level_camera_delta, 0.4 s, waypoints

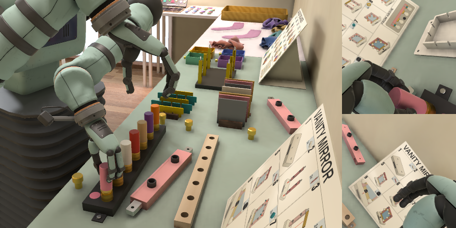R -35 212 538, 0 100 0, 99 0 -16, 49, tips 12 9 105, 20 70 106, 5 71 105. L -129 428 594, 0 100 0, -80 0 60, 19, tips 13 -21 104, 21 -54 105, 5 -52 106. Base. Camera 513, 1 43 90, 100 -1 0

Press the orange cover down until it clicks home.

R500500500500500500501t500500500i500500500m500500500 L500503500500500500487t500500500i500500500 B500500500
